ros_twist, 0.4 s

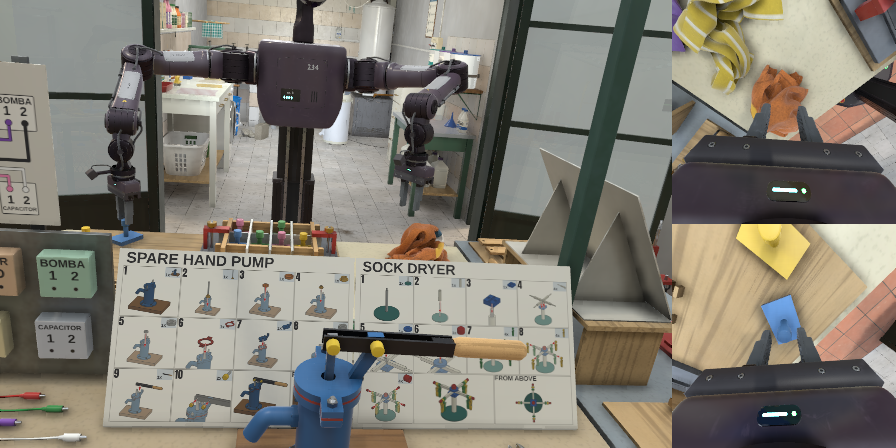R 411 -506 85, -1 0 -100, -76 -65 1, 36. L 485 322 195, 0 0 -100, -77 -64 0, 38. Base. Camera 1979 -73 664, -93 12 -34, 9 99 8

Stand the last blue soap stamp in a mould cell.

right_twist: {linear: {x: -0.002, y: 0.000, z: -0.026}, angular: {x: 0.00, y: 0.00, z: 0.00}}
right_gripper: {position: 0.000}
left_twist: {linear: {x: 0.000, y: 0.000, z: 0.000}, angular: {x: 0.00, y: 0.00, z: 0.00}}
left_gripper: {position: 0.038}
cmd_vel: {linear: {x: 0.000, y: 0.000}, angular: {z: 0.000}}
